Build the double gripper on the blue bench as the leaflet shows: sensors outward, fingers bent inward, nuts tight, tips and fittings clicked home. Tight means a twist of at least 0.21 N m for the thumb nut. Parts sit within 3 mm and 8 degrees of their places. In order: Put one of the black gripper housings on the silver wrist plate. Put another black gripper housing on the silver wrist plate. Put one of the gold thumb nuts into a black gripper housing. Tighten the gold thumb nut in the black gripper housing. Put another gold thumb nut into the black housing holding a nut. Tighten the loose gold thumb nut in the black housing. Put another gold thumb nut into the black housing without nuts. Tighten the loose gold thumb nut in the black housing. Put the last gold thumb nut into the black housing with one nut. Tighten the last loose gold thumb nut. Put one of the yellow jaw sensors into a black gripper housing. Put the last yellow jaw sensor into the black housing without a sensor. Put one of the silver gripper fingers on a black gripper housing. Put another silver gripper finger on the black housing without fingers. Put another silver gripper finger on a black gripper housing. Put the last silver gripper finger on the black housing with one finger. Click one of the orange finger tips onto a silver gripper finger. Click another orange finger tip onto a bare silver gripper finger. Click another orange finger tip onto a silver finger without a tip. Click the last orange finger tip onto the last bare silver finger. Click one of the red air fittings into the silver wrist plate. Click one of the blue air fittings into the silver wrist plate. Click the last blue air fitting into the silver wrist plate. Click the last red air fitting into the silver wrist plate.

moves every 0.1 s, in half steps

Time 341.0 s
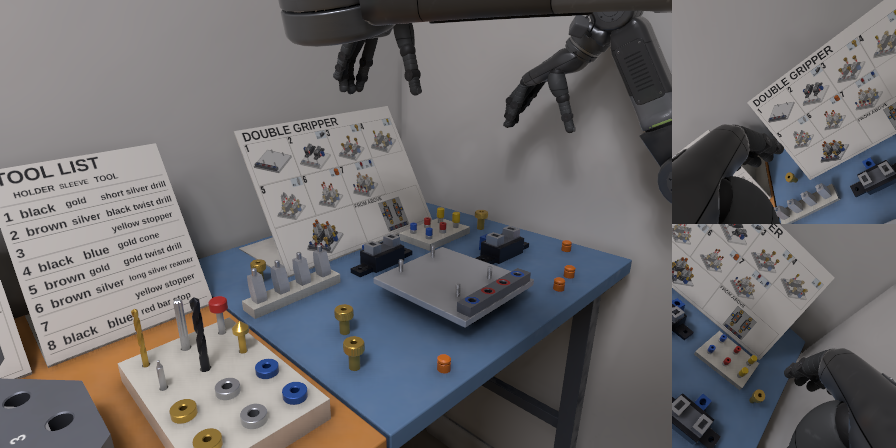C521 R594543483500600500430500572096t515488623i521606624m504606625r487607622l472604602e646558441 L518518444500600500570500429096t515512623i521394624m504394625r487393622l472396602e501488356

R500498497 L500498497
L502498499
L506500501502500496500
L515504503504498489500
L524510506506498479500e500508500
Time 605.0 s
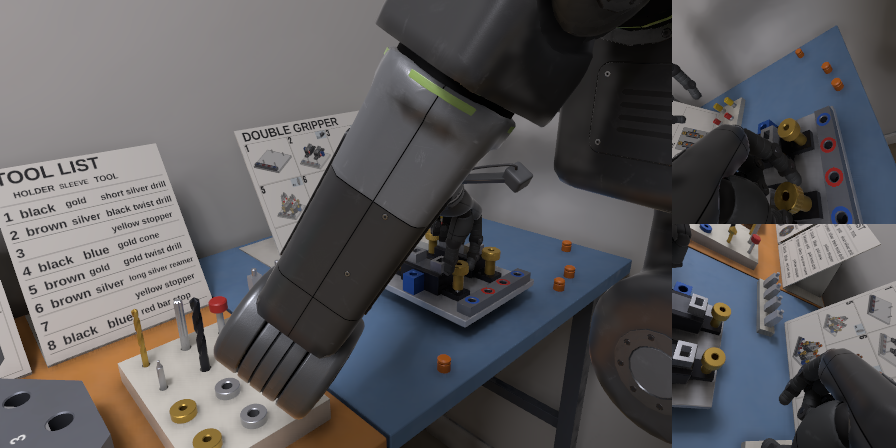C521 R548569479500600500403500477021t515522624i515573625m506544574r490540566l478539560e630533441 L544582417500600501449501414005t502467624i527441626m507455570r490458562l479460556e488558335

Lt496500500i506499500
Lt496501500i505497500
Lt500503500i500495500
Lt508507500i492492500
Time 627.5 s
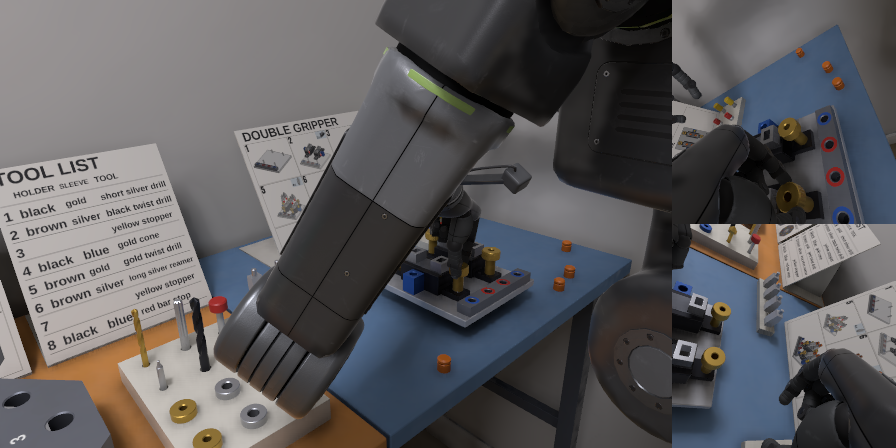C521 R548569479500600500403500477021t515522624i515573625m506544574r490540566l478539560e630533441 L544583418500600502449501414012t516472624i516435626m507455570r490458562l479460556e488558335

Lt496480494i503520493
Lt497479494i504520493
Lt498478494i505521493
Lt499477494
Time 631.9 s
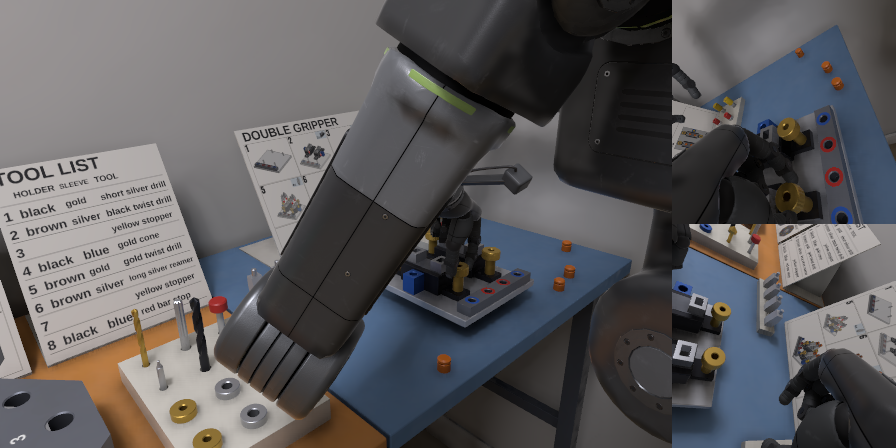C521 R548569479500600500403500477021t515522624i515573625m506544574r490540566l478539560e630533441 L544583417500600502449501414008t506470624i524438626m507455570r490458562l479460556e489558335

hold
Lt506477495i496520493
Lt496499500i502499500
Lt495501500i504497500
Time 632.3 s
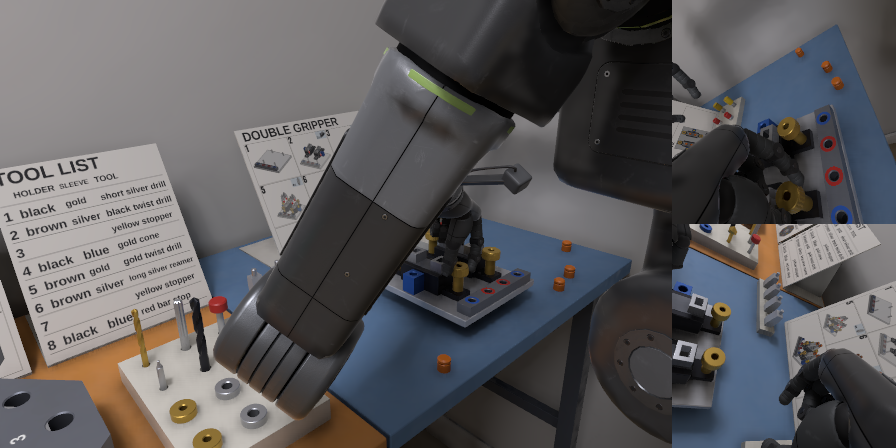C521 R548569479500600500403500477021t515522624i515573625m506544574r490540566l478539560e630533441 L544583417500600502449501414004t501467624i530441625m507455570r490458562l479460556e488558335

Lt497502500i503496500
Lt503506500i497493500
Lt511508500i489492500
Lt516507500i484493500
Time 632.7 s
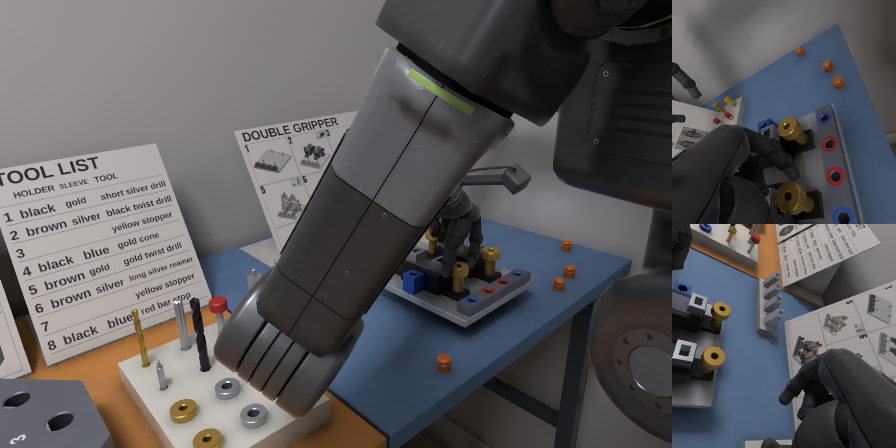C521 R548569479500600500403500477021t515522624i515573625m506544574r490540566l478539560e630533441 L543583418500600502449501414014t506473624i524432625m507455570r490458562l479460556e488558335

Lt514503499i487498500
Lt508495498i494506499
Lt503485497i500515497
Lt501480495i503520495
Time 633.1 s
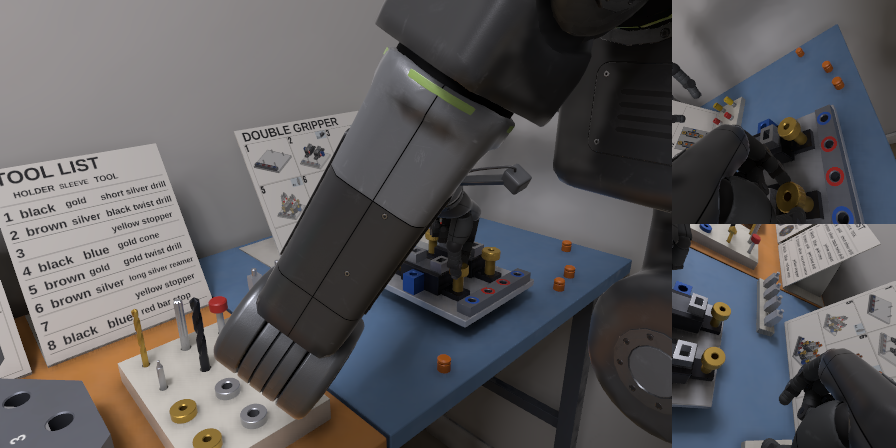C521 R548569479500600500403500477021t515522624i515573625m506544574r490540566l478539560e630533441 L544583418500600502449501414012t516472624i515435625m507455570r490458562l479460556e488558335

Lt497481495i503520494
Li504520494
Lt497481495
Lt498480494i505520493
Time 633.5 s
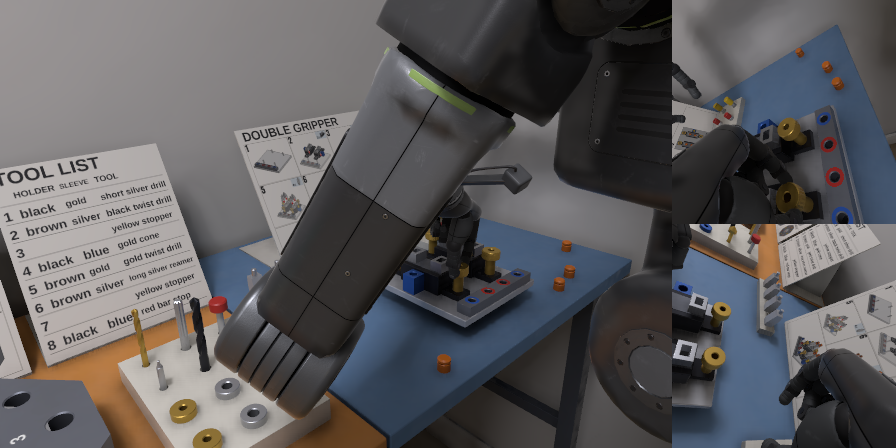C521 R548569479500600500403500477021t515522624i515573625m506544574r490540566l478539560e630533441 L544583417500600502449501414011t512472624i517436626m507455570r490458562l479460556e489558335

Lt499478494i504520493
Lt500477495i502521493
Lt502477495i500521493
Lt504477495
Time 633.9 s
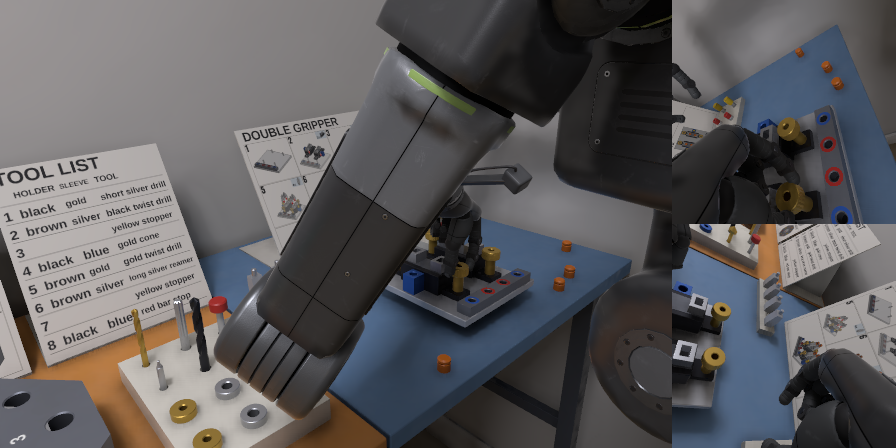C521 R548569479500600500403500477021t515522624i515573625m506544574r490540566l478539560e630533441 L544583417500600502449501414006t504468624i527440625m507455570r490458562l479460556e488558335

L500500500t506477495i496520493
Lt498498500i502500500
Lt497501500i504497500
Lt497502500i504496500
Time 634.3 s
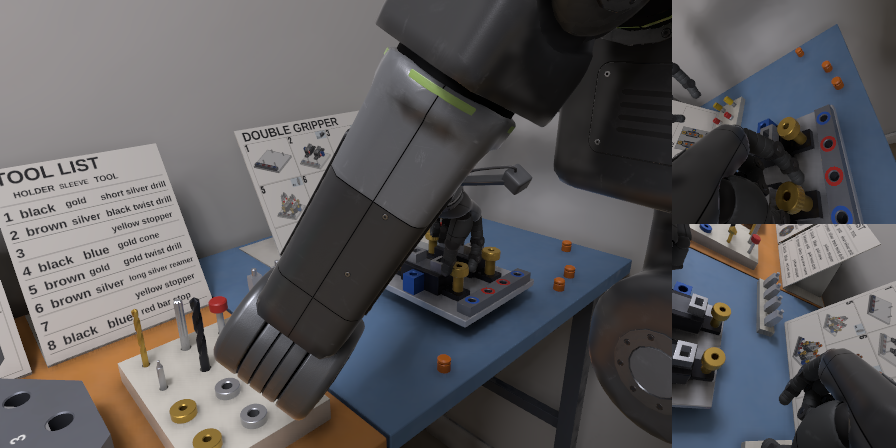C521 R548569479500600500403500477021t515522624i515573625m506544574r490540566l478539560e630533441 L544583417500600502449501414004t500467624i530441625m507455570r490458562l479460556e489558335

Lt501504500i500495500
Lt508507500i493493500
Lt515508500i486493500
Lt516506500i485495500
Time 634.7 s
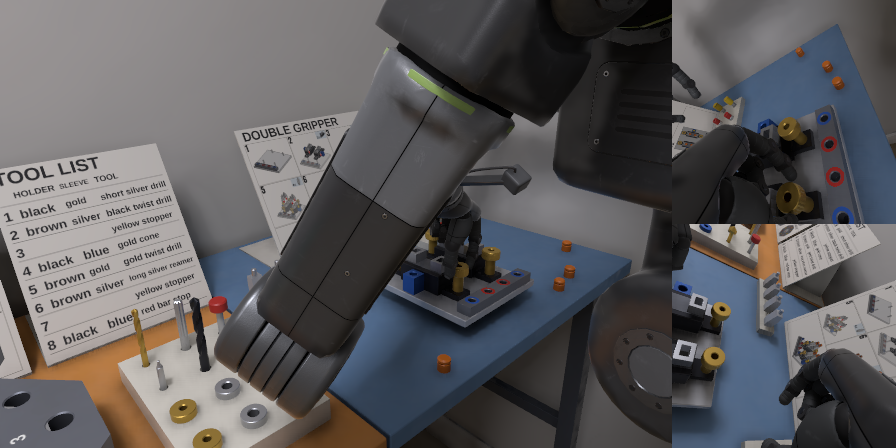C521 R548569479500600500403500477021t515522624i515573625m506544574r490540566l478539560e630533441 L544583418500600502449501414015t507474624i524433625m507455570r490458562l479460556e489558335

Lt510499500i491502500
Lt504488498i497511498
Lt501480496i502519496
Lt497481495i503520495
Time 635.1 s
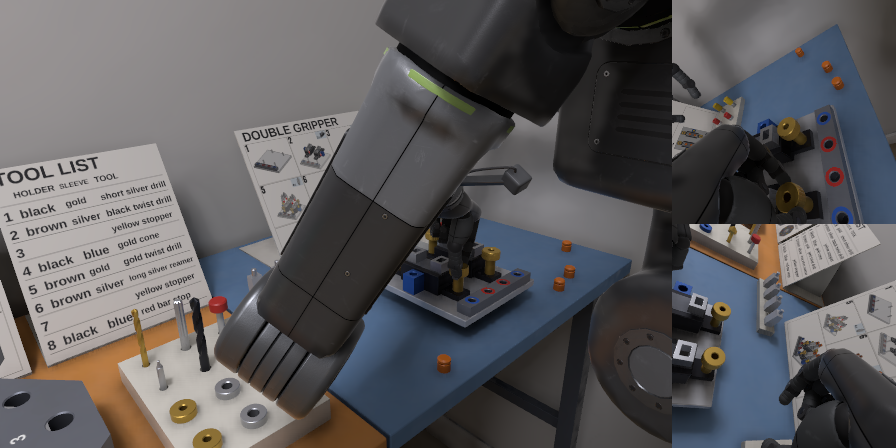C521 R548569479500600500403500477021t515522624i515573625m506544574r490540566l478539560e630533441 L544583418500600502449501414012t517472624i515435626m507455570r490458562l479460556e489558335

Li503520494
Lt497481494i504520493
Lt497480494
Lt497479494i504520493
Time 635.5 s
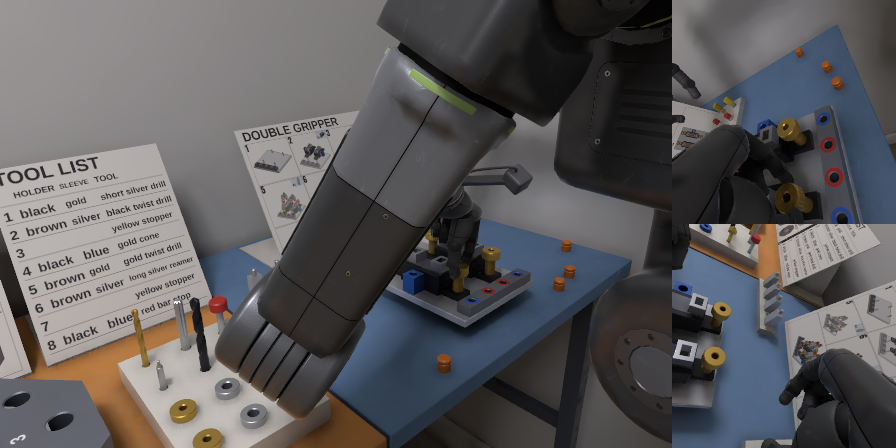C521 R548569479500600500403500477021t515522624i515573625m506544574r490540566l478539560e630533441 L544583417500600502449501414011t512472624i519436626m507455570r490458562l479460556e489558335

Lt499477494i503520493
Lt500476495i502521493
Lt502476495
Li497520493
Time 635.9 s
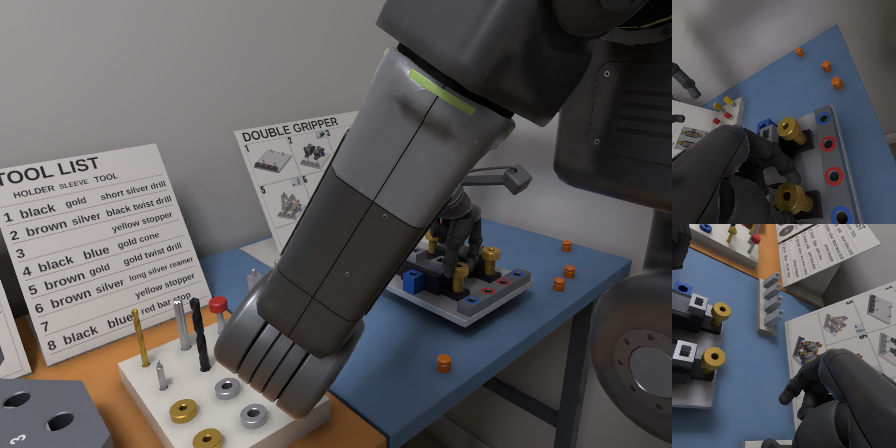C521 R548569479500600500403500477021t515522624i515573625m506544574r490540566l478539560e630533441 L544583417500600502449501414006t504469624i526439626m507455570r490458562l479460556e489558335

Lt497496500i503502500
Lt496499500i504500500
Lt496501500i505497500
Lt498502500i502496500
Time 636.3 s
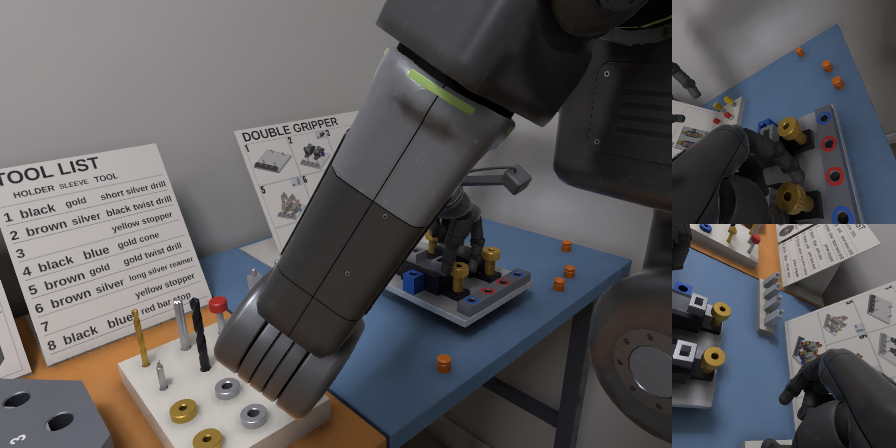C521 R548569479500600500403500477021t515522624i515573625m506544574r490540566l478539560e630533441 L543583418500600502449501414005t499468624i532439625m507455570r490458562l479460556e489558335

Lt505506500i496493500
Lt513508500i488492500
Lt516507500i484494500
Lt513502499i488499500
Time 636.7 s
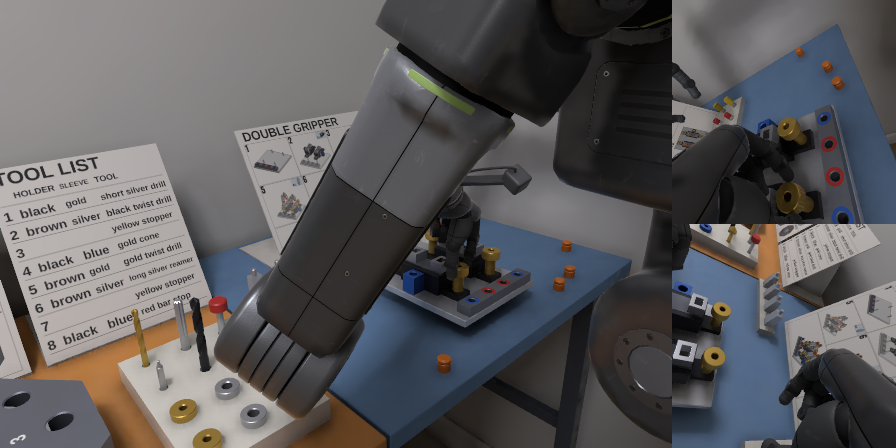C521 R548569479500600500403500477021t515522624i515573625m506544574r490540566l478539560e630533441 L544583418500600502449501414018t513476624i518431626m507455570r490458562l479460556e489558335

Lt507493498i495508499
Lt503483496i501517496
Lt501479495i503520495
Lt496481495i503520494
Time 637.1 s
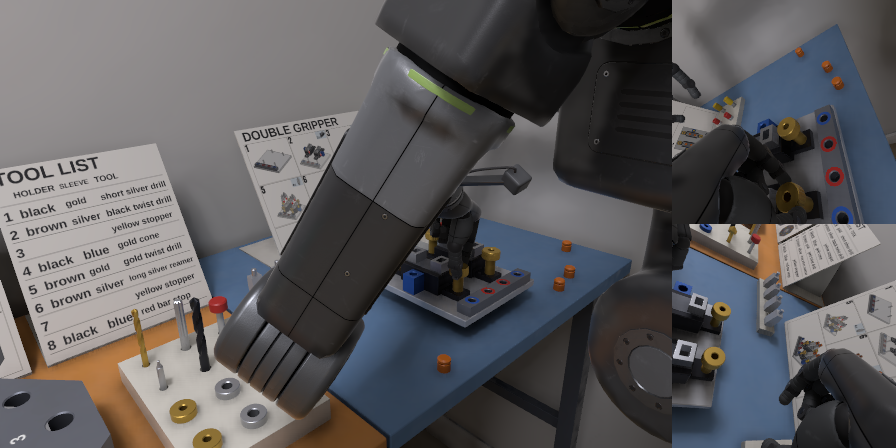C521 R548569479500600500403500477021t515522624i515573625m506544574r490540566l478539560e630533441 L544583418500600502449501414012t517472624i515435625m507455570r490458562l479460556e489558335

hold
Lt496480494i504520493
Lt497479494
Lt498478494i504520493
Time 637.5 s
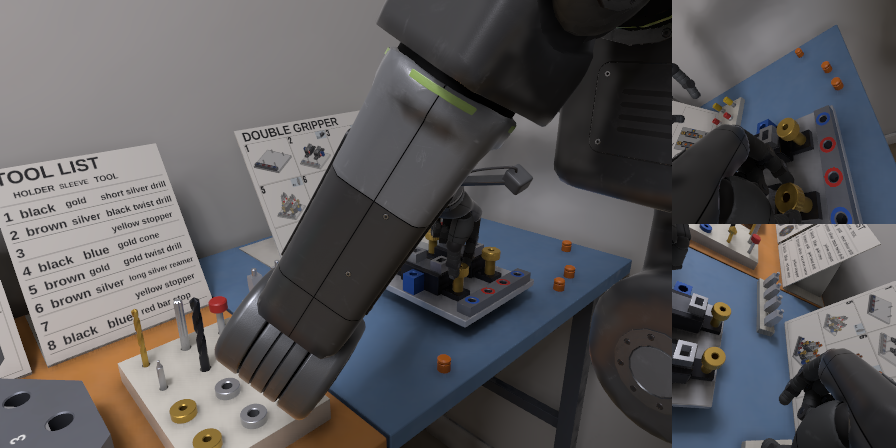C521 R548569479500600500403500477021t515522624i515573625m506544574r490540566l478539560e630533441 L544583417500600501449501414011t511472624i519436626m507455570r490458562l479460556e489558335

Lt500477495i503521493
Lt501476495
Li499520493
Lt506477495i495519493
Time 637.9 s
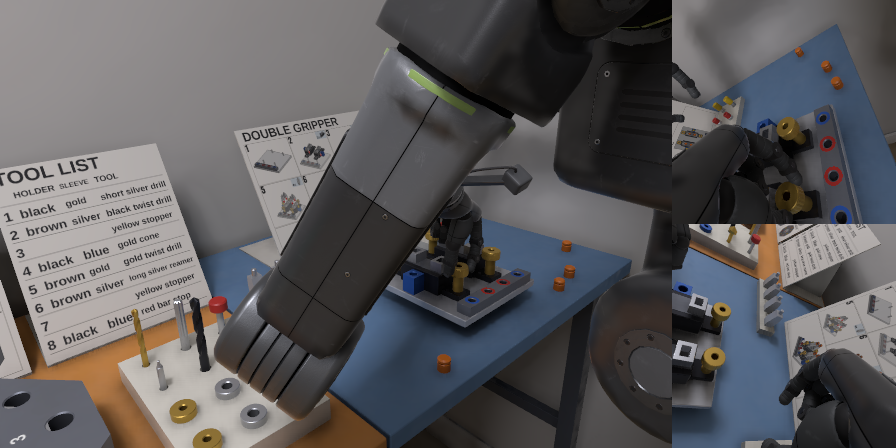C521 R548569479500600500403500477021t515522624i515573625m506544574r490540566l478539560e630533441 L544583417500600501449501414003t502467624i528442625m507455570r490458562l479460556e489558335

Lt497498500i502500500
Lt496501500i504497500
Lt497502500i504496500
Lt502505500i499494500
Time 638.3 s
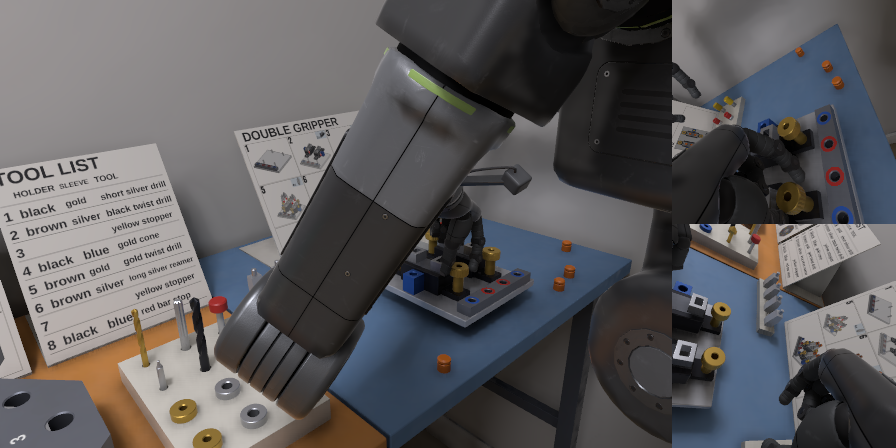C521 R548569479500600500403500477021t515522624i515573625m506544574r490540566l478539560e630533441 L544583418500600502449501414006t498468624i532439625m507455570r490458562l479460556e489558335

Lt510508500i491492500
Lt516508500i485493500
Lt515505500i486496501
L500500497t509497499i493504500
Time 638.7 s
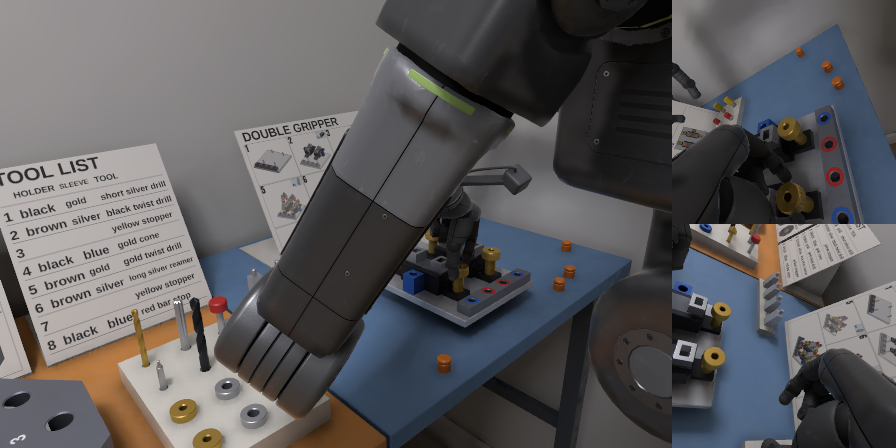C521 R548569479500600500403500477021t515522624i515573625m506544574r490540566l478539560e630533441 L544583418500600502449501414018t516476624i516430626m507455570r490458562l479460556e489558335

Lt503486497i499514497
Lt501479495i502521495
Lt497481495i503520494
hold
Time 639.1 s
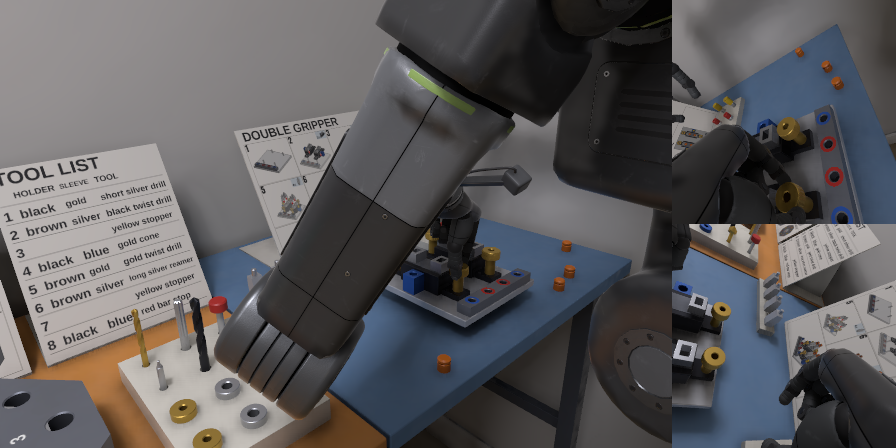C521 R548569479500600500403500477021t515522624i515573625m506544574r490540566l478539560e630533441 L544583418500600502449501414012t516472624i515435626m507455570r490458562l479460556e489558335

Lt497481494i504520493
Lt497480494i504520493
Lt498478494i504520493
Lt499477495i504521493
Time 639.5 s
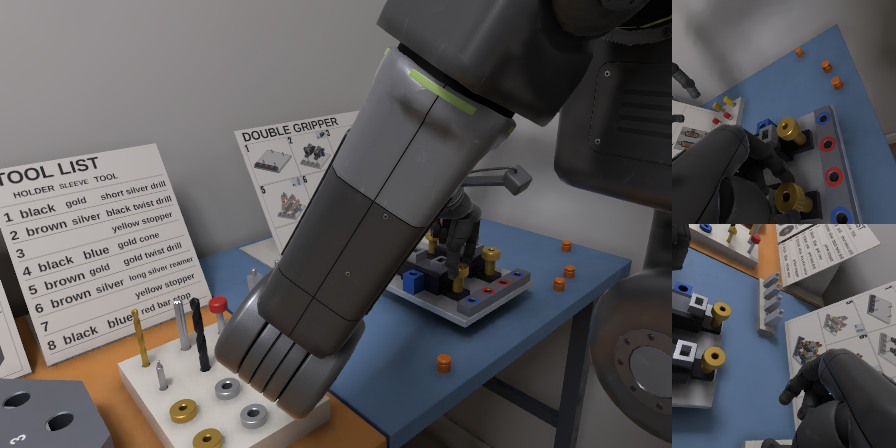C521 R548569479500600500403500477021t515522624i515573625m506544574r490540566l478539560e630533441 L544583417500600502449501414011t510471624i520436626m507455570r490458562l479460556e489558335

Lt500476495
Li500521493
Lt505477495i496520493
Lt497497500i502501500
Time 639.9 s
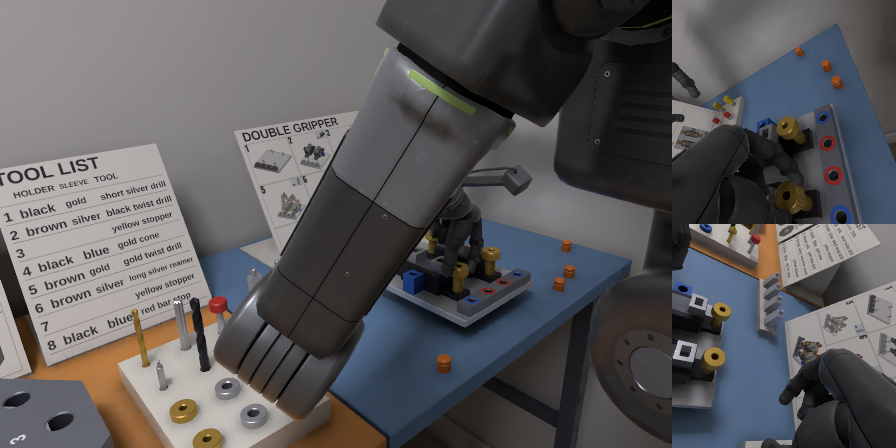C521 R548569479500600500403500477021t515522624i515573625m506544574r490540566l478539560e630533441 L544583417500600501449501414003t502467624i529442625m507455570r490458562l479460556e489558335

Lt496500500i503498500
Lt495501500i504497500
Lt499503500i501495500
Lt507507500i494493500
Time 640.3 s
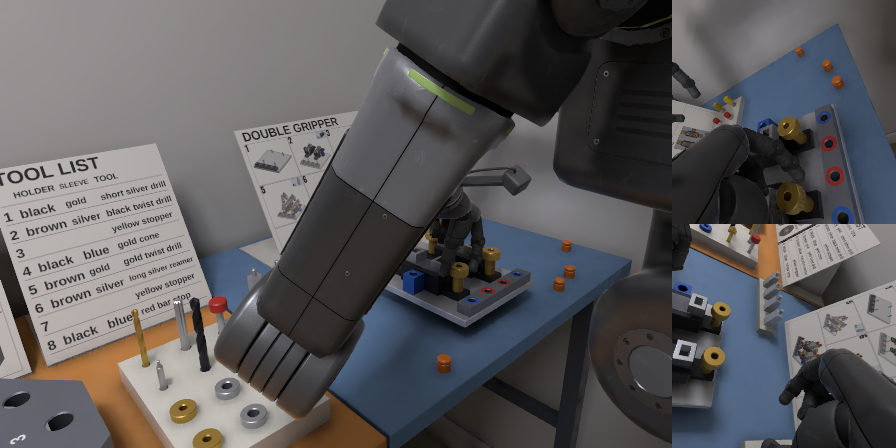C521 R548569479500600500403500477021t515522624i515573625m506544574r490540566l478539560e630533441 L543583418500600502449501414008t499469624i531437625m507455570r490458562l479460556e489558335

Lt515508500i487492500
Lt517506500i485494500
Lt512500499i490500500
Lt505491498i496510499
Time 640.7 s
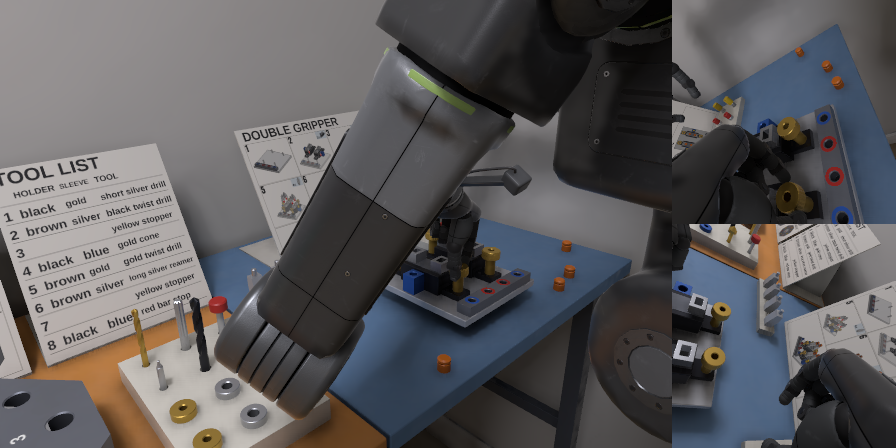C521 R548569479500600500403500477021t515522624i515573625m506544574r490540566l478539560e630533441 L544583418500600502449501414016t517474624i515432626m507455570r490458562l479460556e489558335

Lt501482496i501519496
Lt501480495i503520495
Lt496481495i503520494
Li504520493
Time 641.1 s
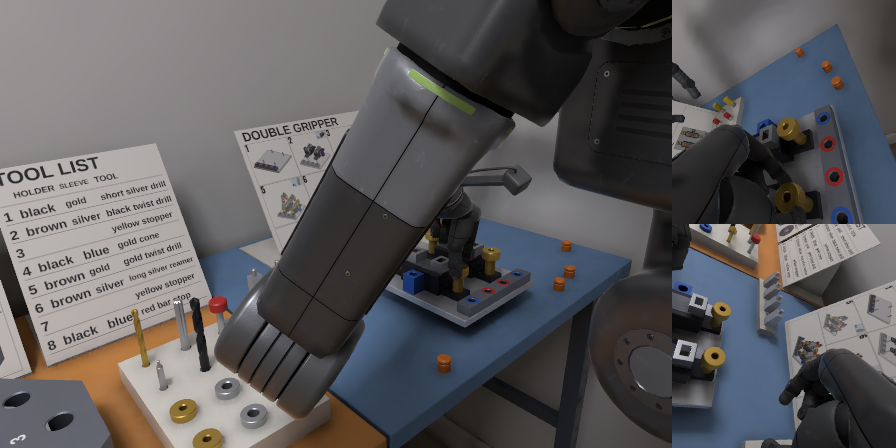C521 R548569479500600500403500477021t515522624i515573625m506544574r490540566l478539560e630533441 L544583417500600502449501414012t516472624i515435626m507455570r490458562l479460556e489558335

Lt496480494
Lt497479494i505520493
Lt497478494i504520493
Lt498477495i503521493
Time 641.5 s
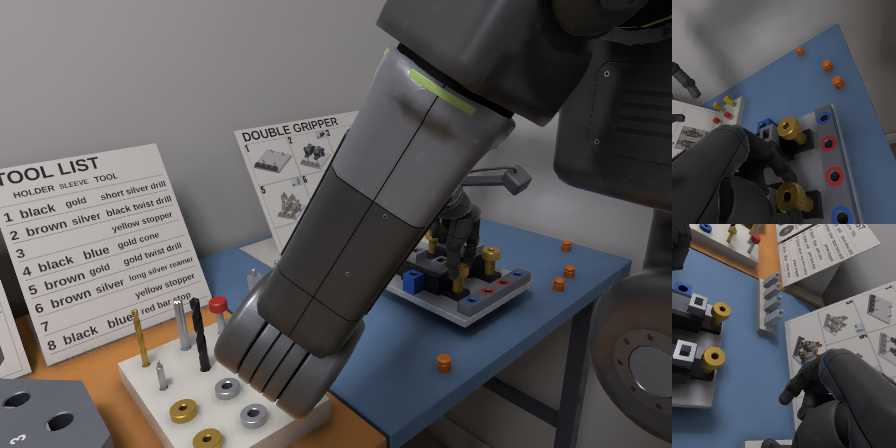C521 R548569479500600500403500477021t515522624i515573625m506544574r490540566l478539560e630533441 L543583417500600502450501414010t512471624i523437626m507455570r490458562l479460556e489558335

Lt499476495i500521493
Li497521493
Lt501476494
Lt501485497i497511496
Lt493493498i501502499
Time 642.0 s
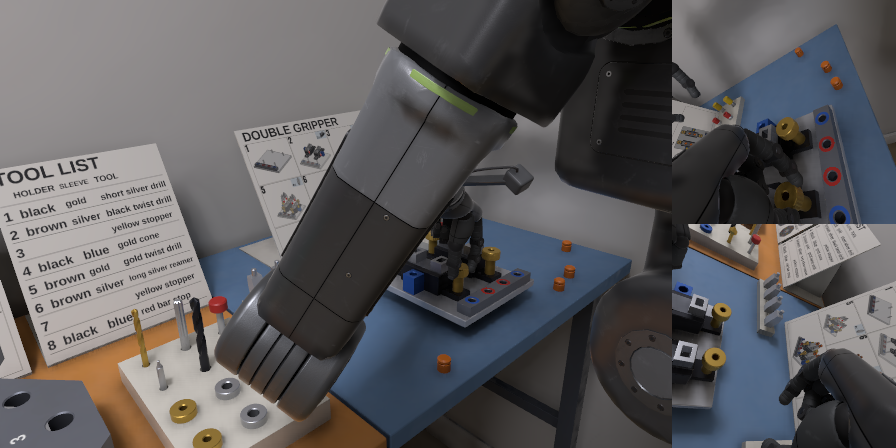C521 R548569479500600500403500477021t515522624i515573625m506544574r490540566l478539560e630533441 L544583417500600501450501414006t509470626i528442625m507455570r490458562l479460556e489558335

Lt488498498i505497500
Lt491500498i503495500
Lt500504499i497492500
Lt510507500i489491500
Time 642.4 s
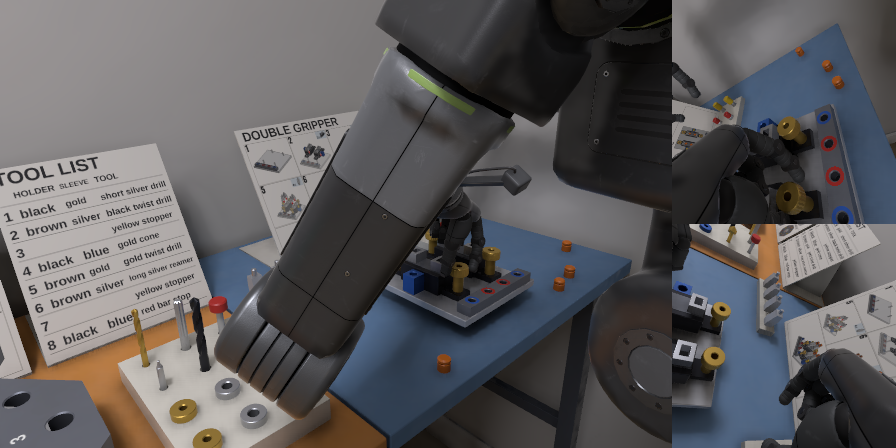C521 R548569479500600500403500477021t515522624i515573625m506544574r490540566l478539560e630533441 L543583418500600502449501414009t500470624i531437625m507455570r490458562l479460556e489558335

Lt515507500i486493500
Lt499499500i501501500
Lt501500500i499500500m500501502r500501501l500500501
Lt504501500i495499500m500501504r500502504l500500502
